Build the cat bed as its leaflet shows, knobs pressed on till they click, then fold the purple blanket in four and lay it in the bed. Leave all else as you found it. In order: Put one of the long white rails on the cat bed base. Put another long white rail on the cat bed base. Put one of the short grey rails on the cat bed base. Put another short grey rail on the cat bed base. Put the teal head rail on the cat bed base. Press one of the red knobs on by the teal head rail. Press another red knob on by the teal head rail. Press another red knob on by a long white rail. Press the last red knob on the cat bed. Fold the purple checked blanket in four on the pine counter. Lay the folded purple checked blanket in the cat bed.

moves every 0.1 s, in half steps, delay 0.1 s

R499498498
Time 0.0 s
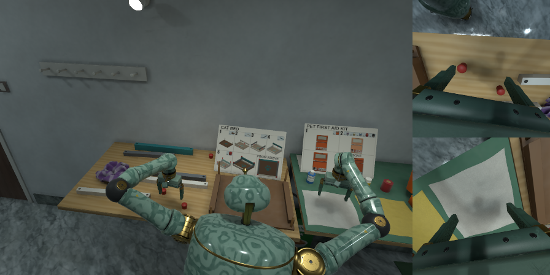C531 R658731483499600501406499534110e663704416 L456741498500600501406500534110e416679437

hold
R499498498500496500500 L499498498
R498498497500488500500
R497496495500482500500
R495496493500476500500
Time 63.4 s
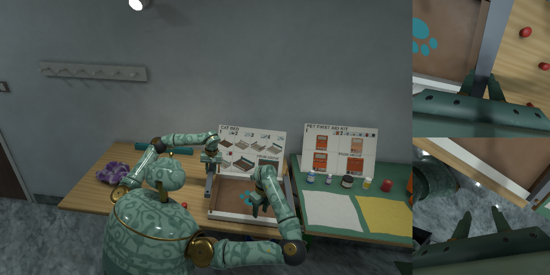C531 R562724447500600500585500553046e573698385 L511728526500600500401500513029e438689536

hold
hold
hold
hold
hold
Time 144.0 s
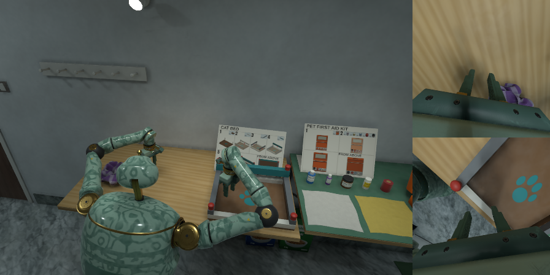C531 R530724483500600500564500577046e560700425 L421742562500600500432501427030e355698532

B502502505
B506506515
B510509524
B512511530
B514513533
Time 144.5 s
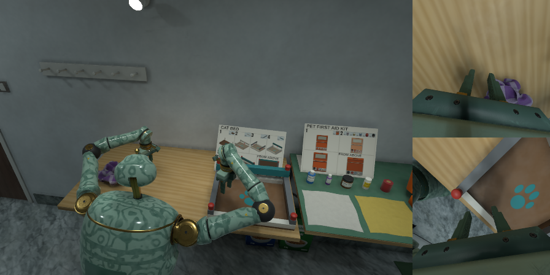C531 R525724491500600500561500579046e558700435 L412742565500600500435501424030e348697533

B514513534
R499498498 B513512532
B511510527
B507507518
B503503508
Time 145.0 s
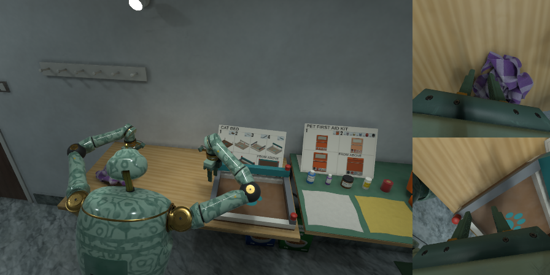C531 R509724512500600500551500586046e549700460 L389742573501600500444501417030e329698532

hold
hold
hold
hold
hold
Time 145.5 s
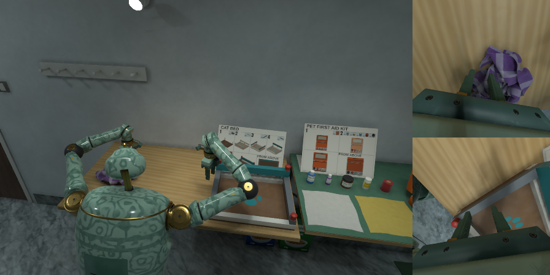C531 R507724514500600500550500587046e547700463 L386742573500600500446501416030e326698532

hold
L499516498
L499534498
L502548499
L502556499
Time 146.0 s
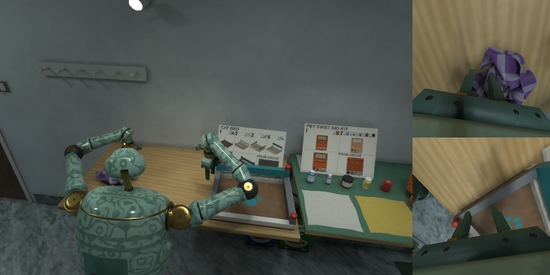C531 R508724514500600500550500587046e547700463 L386747573500600500445500416030e326700533

L499554498
L499548498
L501542497
L501536497
L499526498
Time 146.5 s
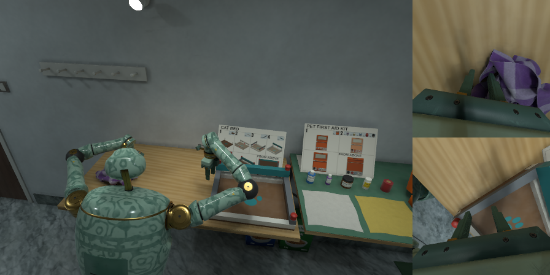C531 R508724514500600500550500587046e547700463 L386761573500600500445500416030e324708534

L499520498
L500510500
hold
L500502500500500500470
hold
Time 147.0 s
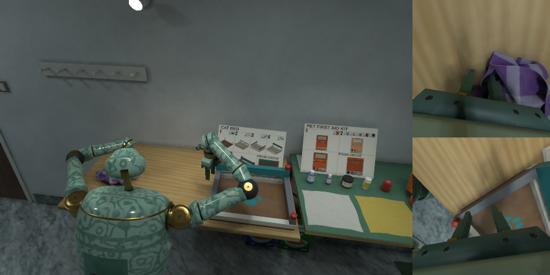C531 R508724514500600500550500587046e547700463 L386765573500600500446500416028e324710535

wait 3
L501502497
hold
hold
L499502498
hold
hold
L503488498
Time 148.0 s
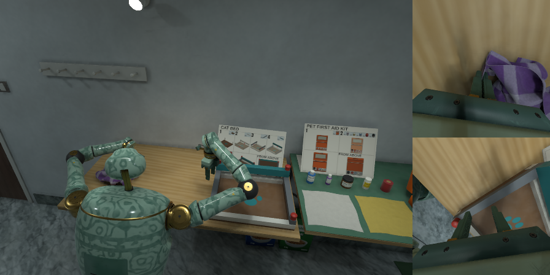C531 R508724514500600500550500587046e547700463 L386765573500600501446501416002e324710535

L508468497502500499500
L515442497503500498500
L521420495505500497500
L524406496507498495500
L527400496505498494500
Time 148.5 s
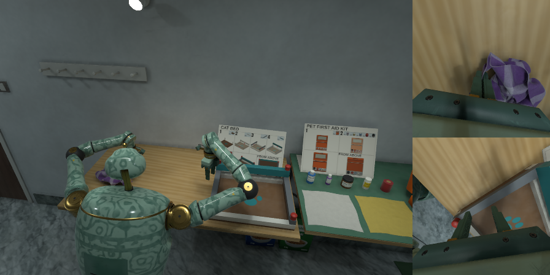C531 R508724514500600500550500587046e547700463 L390750572503600503446504416002e326704534

L530398494507500493500
L533396495510500493500
L534398493512498492500
L535398495512498489500
L538398496515500487500
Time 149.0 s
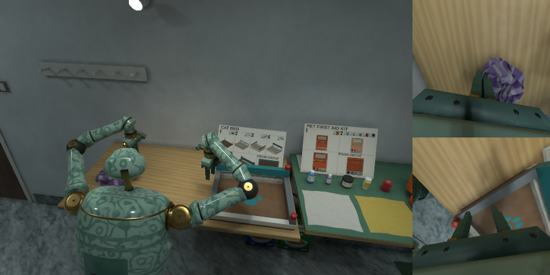C531 R508724514500600500550500587046e547700463 L399722571510599512448515416002e332690531

L540400494517500486500
L542400493519498485500
L546400493520498484500
L548400492522500483500
L549400493524500481500
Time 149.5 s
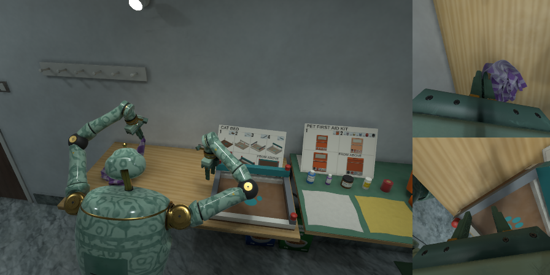C531 R508724514500600500550500587046e547700463 L411694569523593528452536420002e340678526

L550402492524498479500
L552402491526498477500
L552400494527500476500
L552398494529500475500
L550398492529500475500
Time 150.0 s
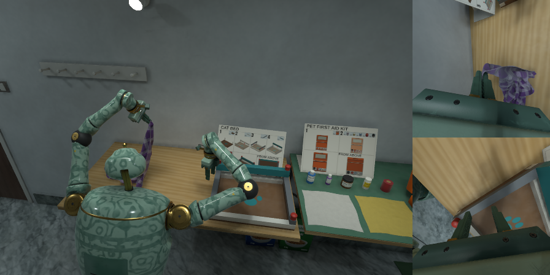C531 R508724514500600500550500587046e547700463 L425666567540578548462562431002e349669520

L549400490529500475500
L546402493528500474500
L543404495528500474500
L541404496528500471500e529494492
L540406494528500471500
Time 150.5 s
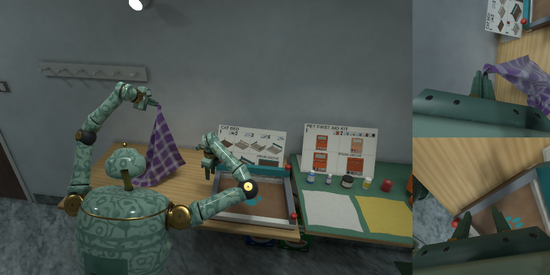C531 R508724514500600500550500587046e547700463 L438639564556552564480584450002e358663514

L535410495527502472500
L533412495527502472500
L529414497527502472500
L528414495528502471500
L525416495528502471500
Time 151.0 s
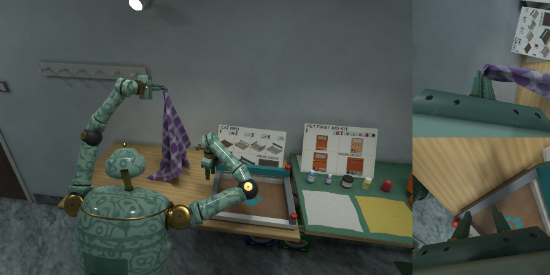C531 R508724514500600500550500587046e547700463 L447615563567520572503596471002e366661510

L524418496526502470500
L524420496524502471500
L523424494524502474500
L518432495522502475500
L514444495518502480500
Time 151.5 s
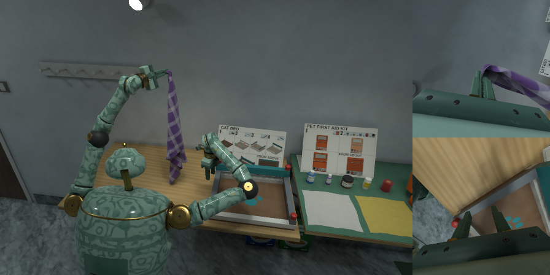C531 R508724514500600500550500587046e547700463 L454595561569487571527596492002e376661506

L508460497514502485500
L506472498509500489500
L503484501
hold
hold
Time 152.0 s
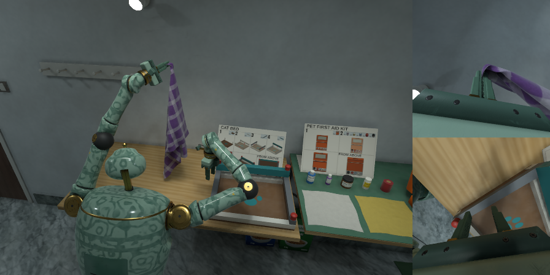C531 R508724514500600500550500587046e547700463 L456587561568474569536593499002e383660501

hold
hold
hold
hold
hold
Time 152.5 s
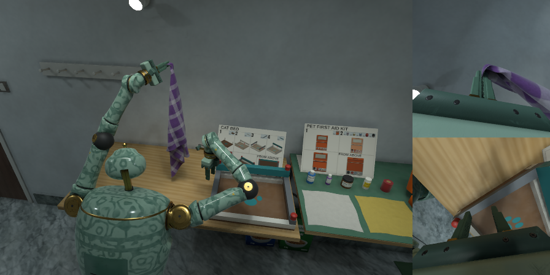C531 R508724514500600500550500587046e547700463 L456587561568474569536593500002e383660501

hold
hold
hold
hold
hold
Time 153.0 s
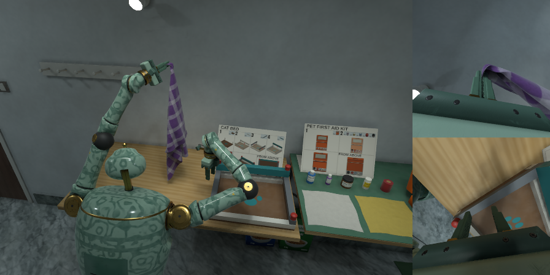C531 R508724514500600500550500587046e547700463 L456587561568474569536593500002e383660501

hold
hold
hold
hold
hold
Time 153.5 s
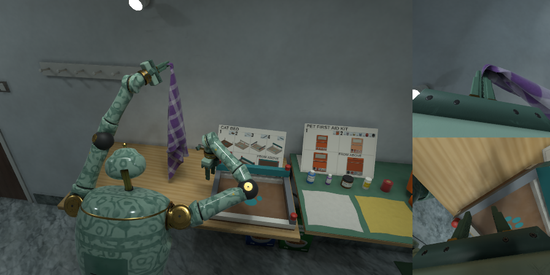C531 R508724514500600500550500587046e547700463 L456587561568474569536593500002e383660501

hold
hold
hold
hold
hold
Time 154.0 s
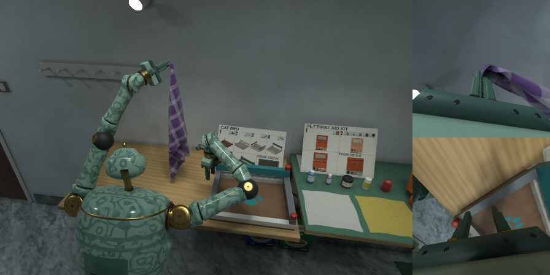C531 R508724514500600500550500587046e547700463 L456587561568474569536593500002e383660501

hold
hold
hold
hold
hold
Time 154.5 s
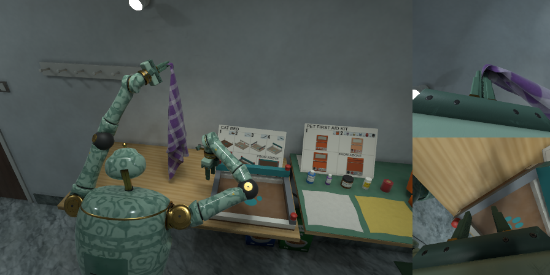C531 R508724514500600500550500587046e547700463 L456587561568474569536593500002e383660501

hold
hold
hold
hold
hold
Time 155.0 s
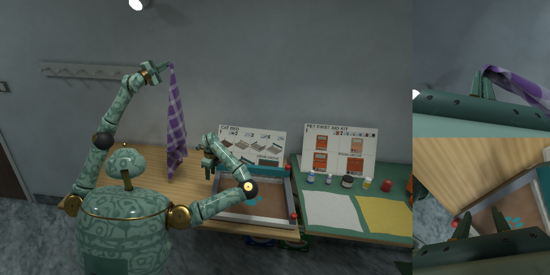C531 R508724514500600500550500587046e547700463 L456587561568474569536593500002e383660501

hold
hold
hold
hold
hold
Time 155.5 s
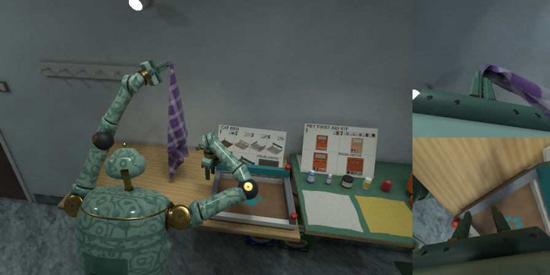C531 R508724514500600500550500587046e547700463 L456587561568474569536593500002e383660501

hold
hold
L494504495499504498500
L486512490495508496500
L475522488489514495500
L466530479487518495500
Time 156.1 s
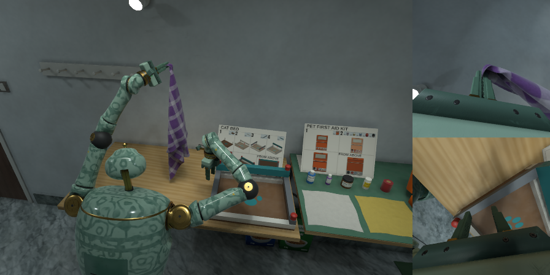C531 R508724514500600500550500587046e547700463 L455588560569474568537593497002e378661506

L451534468486514500500
L437536461484510509500
L426532452484504516500
L418530447485498520500
L415532447486496522500e430492483
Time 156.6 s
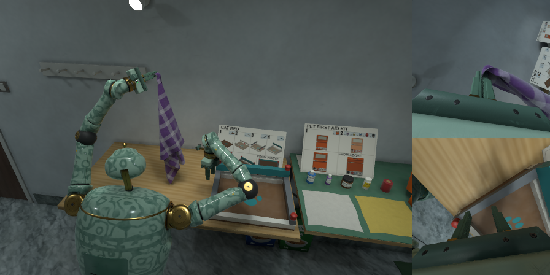C531 R508724514500600500550500587046e547700463 L440597552576485563533592481002e355664514

L415536447487496523500e440500487
L416544448487496523500e446504491
L417548450486496522500e447506490
L420552451488496521500e451508492
L424556453488496521500e450512491
